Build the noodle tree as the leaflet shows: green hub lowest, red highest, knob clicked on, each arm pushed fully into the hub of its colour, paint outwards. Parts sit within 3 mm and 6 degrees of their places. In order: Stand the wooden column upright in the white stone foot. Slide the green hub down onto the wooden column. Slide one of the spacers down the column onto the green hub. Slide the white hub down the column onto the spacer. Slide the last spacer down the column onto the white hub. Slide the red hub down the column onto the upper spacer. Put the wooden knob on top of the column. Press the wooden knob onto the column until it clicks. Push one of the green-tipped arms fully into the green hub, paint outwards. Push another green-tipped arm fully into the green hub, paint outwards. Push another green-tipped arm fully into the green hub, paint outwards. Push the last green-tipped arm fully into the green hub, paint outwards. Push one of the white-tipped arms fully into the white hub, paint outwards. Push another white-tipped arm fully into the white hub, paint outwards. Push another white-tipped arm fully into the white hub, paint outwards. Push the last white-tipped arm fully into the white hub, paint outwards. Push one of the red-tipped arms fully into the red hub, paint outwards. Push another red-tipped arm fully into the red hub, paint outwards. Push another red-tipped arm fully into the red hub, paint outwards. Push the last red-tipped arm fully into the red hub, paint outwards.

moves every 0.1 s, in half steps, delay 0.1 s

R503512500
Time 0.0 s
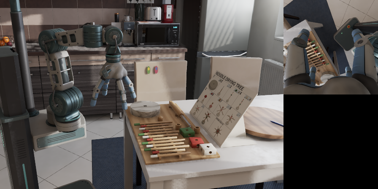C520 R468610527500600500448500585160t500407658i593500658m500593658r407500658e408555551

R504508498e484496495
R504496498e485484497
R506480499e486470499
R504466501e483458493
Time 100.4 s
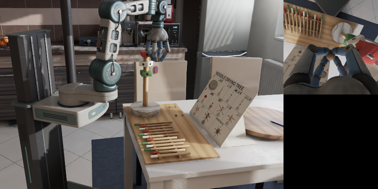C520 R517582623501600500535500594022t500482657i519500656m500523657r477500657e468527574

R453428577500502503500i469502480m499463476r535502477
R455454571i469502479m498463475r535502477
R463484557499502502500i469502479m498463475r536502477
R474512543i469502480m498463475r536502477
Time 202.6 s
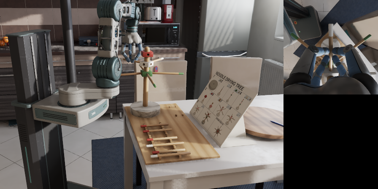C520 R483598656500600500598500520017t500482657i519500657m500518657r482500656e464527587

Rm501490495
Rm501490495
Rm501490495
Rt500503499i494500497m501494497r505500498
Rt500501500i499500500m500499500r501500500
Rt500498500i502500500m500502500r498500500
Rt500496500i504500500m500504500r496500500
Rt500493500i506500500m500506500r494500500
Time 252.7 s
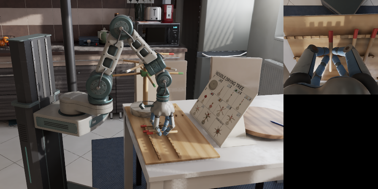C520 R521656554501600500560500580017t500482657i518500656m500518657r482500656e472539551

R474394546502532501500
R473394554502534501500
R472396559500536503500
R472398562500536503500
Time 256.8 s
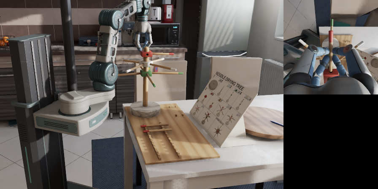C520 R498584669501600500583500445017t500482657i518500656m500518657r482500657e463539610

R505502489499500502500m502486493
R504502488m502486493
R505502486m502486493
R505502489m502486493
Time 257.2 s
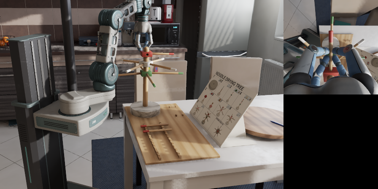C520 R499584667500600500583500445017t500482657i518500656m500518657r482500657e462539608

R505502489m502486493
R505502489m502486493
R505502486m502486493
R505502489m502486493
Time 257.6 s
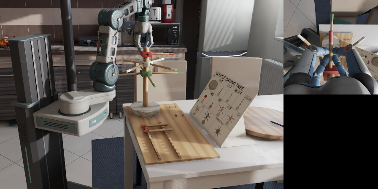C520 R499584664500600500583500445017t500482657i518500656m500518657r482500657e462538606

R505502494m502486493
Rm502486493
Rm502486493
Rm502486493
Rt500506498i491500496m501491496r509500496
Rt500501499i498500499m500498499r502500499
Rt500498500i502500500m500502500r498500500
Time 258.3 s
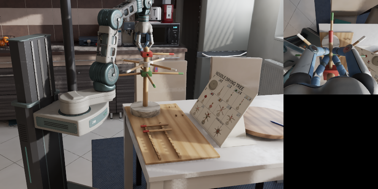C520 R500584663500600500583500445017t500482657i519500657m500518657r482500657e462538606

Rt500496500i503500500m500504500r496500500
Rt500495500i505500500m500505500r495500500
Rt500494500i506500500m500506500r494500500
Rt500496500i504500500
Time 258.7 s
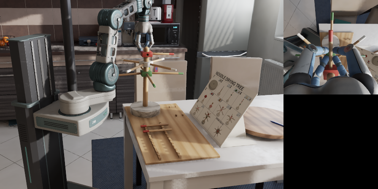C520 R500584663500600500583500445026t500477657i523500657m500523657r477500657e462538606

hold
R503500500
R503488500i500500501
R502472497500498500500
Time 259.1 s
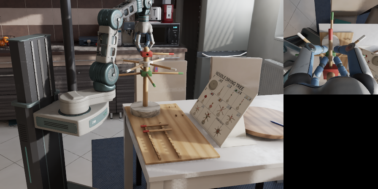C520 R500584663500600500583500445033t500474657i526500657m500526657r474500657e462538606

R501456488500496500500
R497448473500490500500r500500501
R493448442500480500500
R489454413499470502500
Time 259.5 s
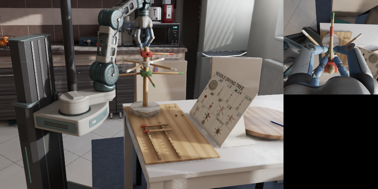C520 R499574660501600500586499449033t500474657i526500658m500526657r474500657e462538603

R491472390500462503500
R497494379499458502500
R506518376499456502500
R516538380499454502500
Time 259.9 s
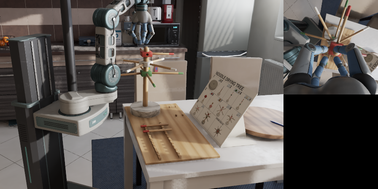C520 R497569636501600500597499475033t500474657i526500658m500526657r474500658e456536584

R524556386499454502500
R527566391499456502500
R530572395499458502500
R530574398500458500500
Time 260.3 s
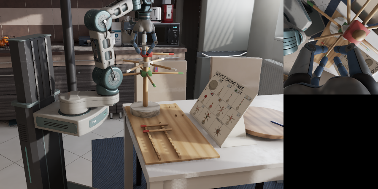C520 R501581612500600500600500508033t500474657i526500658m500526657r474500658e450538567

R530576401500458500500
R529580402500458500500
R530582405502458501500
R530584405502458501500
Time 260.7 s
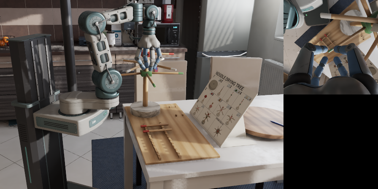C520 R507597592500600500592500538033t500474657i526500658m500526657r474500658e446538558

R531588411500460500500
R529596422498460499500
R531606441498460499500
R530612462498462499500
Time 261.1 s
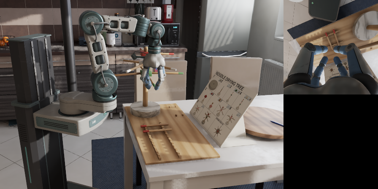C520 R512617574499600501577500563033t500474657i526500658m500526657r474500658e450537554

R527620490497466498500
R524620508498470496500
R518612516500476497500
R514594518500484497500
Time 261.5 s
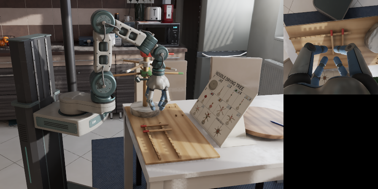C520 R517641572499600500560500580033t500474657i526500658m500526657r474500658e465537557

R509566511
R505540506498498499500
R505520504
hold
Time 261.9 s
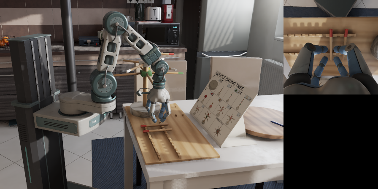C520 R518653574500600500556500583033t500474657i526500658m500526657r474500658e473539560

R504502501
hold
Ri498500499r502500499
Rt500503499i493500497m500495498r507500497
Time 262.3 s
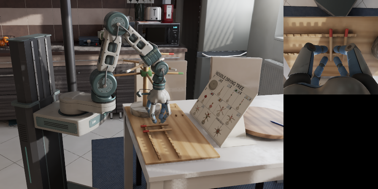C520 R518654574500600500556500583033t500474657i525500658m500526657r474500658e473539560

Rt500501500i499500499m500499500r501500499
Rt500503499i495500498m500496498r505500498
Rt500505498i491500497m500491497r509500497
Rt500508496i486500494m500487494r514500494
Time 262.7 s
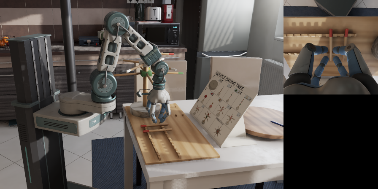C520 R518654574500600500556500583025t500477656i519500655m500522655r480500655e473539560

Rt500498501i504500502m500504502r497500502
Rt500497502i505500502m500505502r496500502
R503506500t500494503i510500504m500508504r490500504
R503518500t500499501i501500501m500501501r499500501
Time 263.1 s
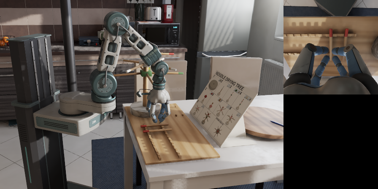C520 R518654574500600500556500583026t500477657i520500656m500522656r480500656e473539560

R503532500t500504499i494500498m500494498r506500498
R504548501t500508496i487500494m500487494r513500494
R504556501t500499501i504500502m500502502r496500502
R502548501r492500503
